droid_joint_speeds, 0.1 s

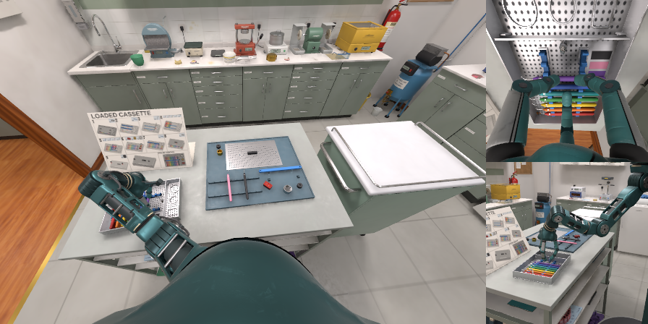R joints -59 41 76 -35 -100 -115, 399 429 57, -2 9 -100, -96 28 5, 29, tips 0 -23 153, 20 11 153, -20 11 153. Torso joints 664. Base. Camera 106 3 693, 63 2 -78, 3 -100 0

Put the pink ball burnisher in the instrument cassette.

[-0.01, 0.03, 0.09, -0.01, -0.10, -0.06, 0.83, 0.000, 0.026, -0.010, -0.005, -0.010, -0.010, 0.029, -0.020, -0.020, 0.000, 0.000, 0.000, 0.00]
